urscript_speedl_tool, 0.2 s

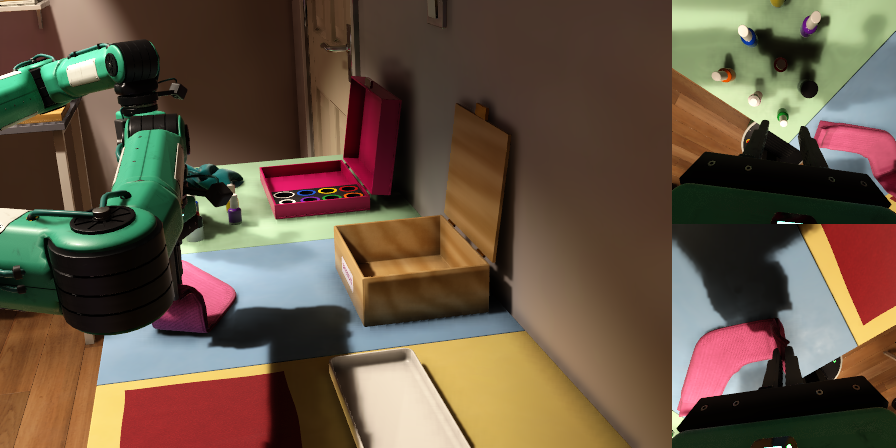R -246 462 1076, 0 100 -4, -24 -4 -97, 5. L -354 410 1470, 4 100 -4, 63 -6 -77, 44. Base. Camera 1312, -1 33 94, 100 4 0

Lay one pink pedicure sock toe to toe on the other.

speedl(in_tool([-0.005, -0.153, -0.041, -0.45, 0.03, -0.36]), a=5) # right
rq_move(240) # right
speedl(in_tool([0.000, -0.002, -0.001, 0.00, 0.00, 0.00]), a=5) # left
rq_move(154) # left
set_base([0.000, 0.000, 0.00])
